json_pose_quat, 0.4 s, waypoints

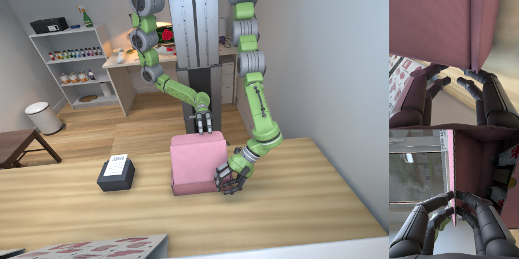R 446 -17 181, 100 -1 -1, -1 0 -100, 0, tips 18 -6 145, 18 7 146, -18 7 146, -18 -6 145. L 632 21 74, 19 -61 -77, 17 80 -58, 15, tips 18 14 147, 18 -17 147, -18 -14 147, -18 14 146. Base. Camera 1017 -51 683, -77 -1 -64, 6 99 -9
{"right": {"position": [0.446, -0.017, 0.181], "rotation": [0.496, -0.501, 0.504, -0.499], "gripper": 0.000, "thumb": [0.018, -0.006, 0.145], "index": [0.018, 0.007, 0.146], "middle": [-0.018, 0.007, 0.146], "ring": [-0.018, -0.006, 0.145]}, "left": {"position": [0.632, 0.021, 0.074], "rotation": [0.119, 0.050, 0.940, -0.316], "gripper": 0.015, "thumb": [0.018, 0.014, 0.147], "index": [0.018, -0.017, 0.147], "middle": [-0.018, -0.014, 0.147], "ring": [-0.018, 0.014, 0.146]}, "base": [0.000, 0.000, 0.000]}

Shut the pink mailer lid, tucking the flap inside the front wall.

{"right": {"position": [0.448, -0.017, 0.168], "rotation": [0.479, -0.521, 0.519, -0.479], "thumb": [0.018, 0.001, 0.142], "index": [0.018, -0.004, 0.140], "middle": [-0.018, -0.004, 0.140], "ring": [-0.018, 0.004, 0.140]}, "left": {"position": [0.628, 0.021, 0.070], "rotation": [0.117, 0.054, 0.941, -0.314], "gripper": 0.020, "thumb": [0.019, 0.014, 0.146], "index": [0.018, -0.022, 0.149], "middle": [-0.018, -0.014, 0.146]}, "base": [0.000, 0.001, 0.000]}
